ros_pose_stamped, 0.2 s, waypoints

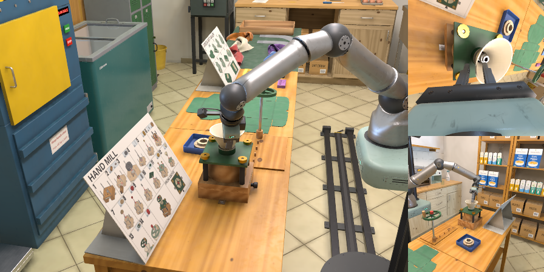R 582 285 213, 14 -48 -87, 23 -84 50, 30. Base. Camera 382 1473 851, 20 -87 -46, -98 -22 -2
pose: {position: {x: 0.5821, y: 0.2848, z: 0.2133}, orientation: {x: 0.958, y: 0.128, z: 0.038, w: 0.254}}
gripper: {position: 0.0296}
base: {forward: 0.0000, left: 0.0000, turn_left: 0.000}

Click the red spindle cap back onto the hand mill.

pose: {position: {x: 0.5777, y: 0.3043, z: 0.2533}, orientation: {x: 0.957, y: 0.129, z: 0.038, w: 0.256}}
base: {forward: 0.0000, left: -0.0004, turn_left: 0.000}
